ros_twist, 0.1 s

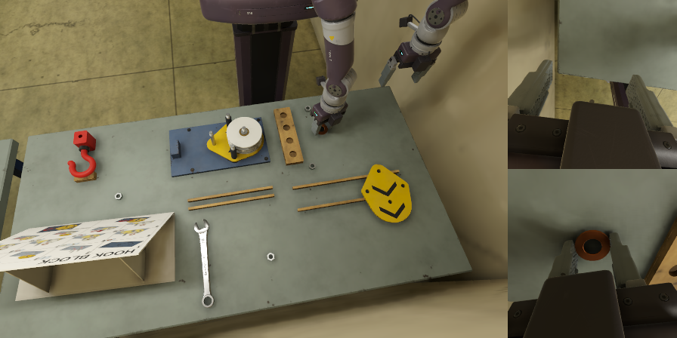R 334 116 17, 0 0 -100, 31 -95 0, 42. L 281 341 149, 1 0 -100, -1 -100 0, 94. Base. Camera 792 -180 816, -39 6 -92, 15 99 0

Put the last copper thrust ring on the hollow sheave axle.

right_twist: {linear: {x: -0.004, y: -0.127, z: 0.082}, angular: {x: 0.00, y: 0.00, z: -0.08}}
right_gripper: {position: 0.032}
left_twist: {linear: {x: 0.000, y: 0.000, z: 0.000}, angular: {x: 0.00, y: 0.00, z: 0.00}}
left_gripper: {position: 0.094}
cmd_vel: {linear: {x: 0.000, y: 0.000}, angular: {z: 0.00}}
